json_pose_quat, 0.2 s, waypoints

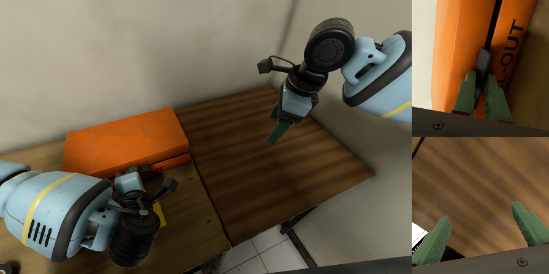R 508 -214 969, 7 16 -98, 92 -39 0, 80. L 464 159 866, 85 26 -45, -43 -13 -89, 14. Base. Head -6 49. Camera 193 -8 1305, 66 -7 -75, -10 -100 0
{"right": {"position": [0.508, -0.214, 0.969], "rotation": [0.047, -0.831, -0.550, -0.073], "gripper": 0.080}, "left": {"position": [0.464, 0.159, 0.866], "rotation": [0.421, -0.685, 0.507, -0.310], "gripper": 0.014}, "base": [0.000, 0.000, 0.000], "head": [-0.099, 0.850]}

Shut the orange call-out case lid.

{"left": {"position": [0.464, 0.159, 0.862]}}
